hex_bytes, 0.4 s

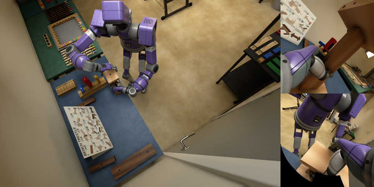R -322 1035 598, -2 100 -1, 86 2 52, 96, tips 15 -12 123, 22 105 124, 4 106 125, -13 107 121. L -325 1196 591, -51 16 85, 86 12 49, 13, tips 15 -24 124, 21 -52 126, 4 -51 125, -11 -50 119. Base. Camera 2111, -6 93 36, 100 6 0

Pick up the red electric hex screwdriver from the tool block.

7AB7AF6747F66D994D3E78018F781180572380C7FF7548017FF758801800800800800800800FF8800800800800800800800800800800800800800800800
